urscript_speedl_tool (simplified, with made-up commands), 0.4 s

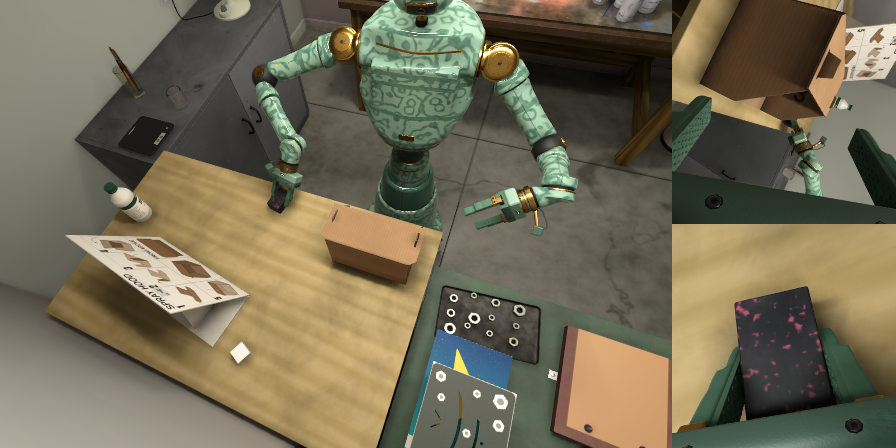R -346 1092 684, -38 73 -57, -84 -1 55, 53. L 276 905 466, -88 46 -9, -46 -89 -7, 108. Base. Camera 1114, -11 88 46, 99 12 0

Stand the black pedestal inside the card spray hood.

right: speedl(in_tool([0.032, -0.034, -0.095, 0.02, 0.00, -0.02]), a=5)
right: rq_move(156)
left: speedl(in_tool([0.000, 0.000, 0.000, 0.00, 0.00, 0.00]), a=5)
left: rq_move(4)
set_base([0.000, 0.000, 0.000])
